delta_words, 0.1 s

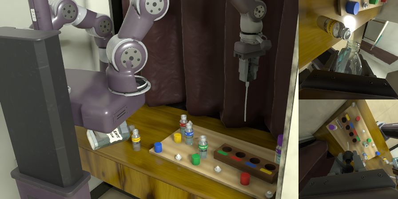R 312 429 1070, -1 100 -1, -89 -1 -45, 30. L -149 670 1129, 27 57 -78, 35 -81 -47, 56. Base. Camera 770, -3 42 91, 100 6 0

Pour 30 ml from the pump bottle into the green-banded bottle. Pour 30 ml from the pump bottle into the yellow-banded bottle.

R right 0 close 6 L right 2 down 1 near 1 tipnear 1 ccw 2 tipleft 2 close 9 B500500500
